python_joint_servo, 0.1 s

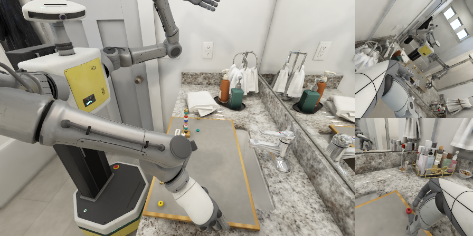R joints 103 66 -122 89 -122 38 -54, 749 -357 39, 36 30 -88, 67 -74 3, 9, tips 17 33 122, 18 69 124, 7 47 80, -10 44 71. L joints 74 57 -2 119 68 -99 136, 609 228 552, 50 -85 -19, -77 -53 35, 104, tips 9 10 133, 25 -112 135, 7 -113 135, -11 -113 131. Torso joints 678. Base. Camera 717 -609 512, -23 80 -55, 97 26 -2
right.servo_j([1.803, 1.157, -2.131, 1.554, -2.126, 0.656, -0.937])
right.gripper.move(0.009)
right.move_thumb(0.017, 0.033, 0.122)
right.move_index(0.018, 0.069, 0.124)
right.move_middle(0.007, 0.047, 0.080)
right.move_ring(-0.010, 0.044, 0.071)
left.servo_j([1.290, 0.993, -0.038, 2.072, 1.184, -1.729, 2.381])
left.gripper.move(0.104)
left.move_thumb(0.009, 0.010, 0.133)
left.move_index(0.025, -0.112, 0.135)
left.move_middle(0.007, -0.113, 0.135)
left.move_ring(-0.011, -0.113, 0.131)
torso.move(0.678)
base.move(0.000, 0.000, 0.000)

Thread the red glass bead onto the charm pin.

right.servo_j([1.782, 1.127, -2.125, 1.505, -2.108, 0.639, -0.954])
right.move_thumb(0.017, 0.032, 0.122)
right.move_middle(0.006, 0.047, 0.080)
right.move_ring(-0.010, 0.044, 0.072)
